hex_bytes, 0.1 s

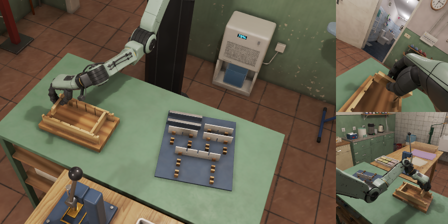R -385 1189 1014, -28 96 -2, -91 -26 32, 8, tips 20 43 148, 31 70 150, 8 70 150, -13 52 68. Base. Camera 1333, 6 77 63, 100 -7 0

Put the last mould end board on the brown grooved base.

7FF8318337F97FA823FFF800800800800800800800800800800800800800800800
